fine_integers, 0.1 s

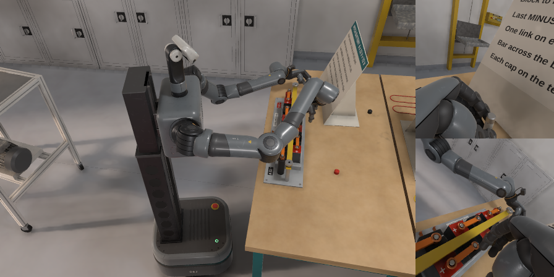R 609 68 180, 0 0 -100, -14 99 0, 50, tips 16 13 123, 27 80 125, 6 80 124, -13 40 66. L 726 473 58, 63 -43 -64, -56 -83 -1, 7, tips 17 -34 123, 25 -59 124, 6 -57 125, -13 -41 58. Base. Camera 199 -1165 1229, -3 73 -68, 100 -2 -7
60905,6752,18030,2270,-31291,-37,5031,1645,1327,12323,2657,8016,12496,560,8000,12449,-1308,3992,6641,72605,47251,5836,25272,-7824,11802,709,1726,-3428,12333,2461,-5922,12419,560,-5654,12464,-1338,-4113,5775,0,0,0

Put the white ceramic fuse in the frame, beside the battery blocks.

60908,6717,18036,2269,-31294,-45,5016,1656,1300,12298,2687,8076,12473,560,8065,12441,-1324,4036,6587,70272,49225,10097,29005,-6496,9316,0,1893,-5009,11800,2363,-5238,12214,560,-4801,12074,-1322,-4112,5764,0,0,-2
